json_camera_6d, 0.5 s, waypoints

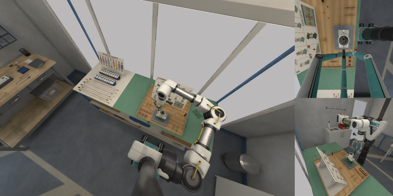R 114 95 938, 0 48 88, -82 51 -28, 8, tips 0 -9 199, 9 6 199, -10 6 199. Base. Camera 1136, 0 -48 -88
{"arm": {"position": [0.114, 0.095, 0.938], "rotation": [0.576, 0.716, -0.395, -0.817, 0.505, -0.276], "gripper": 0.008, "thumb": [0.000, -0.009, 0.199], "index": [0.009, 0.006, 0.199], "middle": [-0.010, 0.006, 0.199]}, "base": [0.000, 0.000, 0.000]}

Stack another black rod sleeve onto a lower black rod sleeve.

{"arm": {"position": [0.121, 0.099, 0.952], "rotation": [0.577, 0.716, -0.393, -0.817, 0.506, -0.277], "gripper": 0.000, "thumb": [0.000, -0.003, 0.197], "index": [-0.001, 0.001, 0.195], "middle": [0.000, 0.000, 0.195]}, "base": [0.000, 0.000, 0.000]}
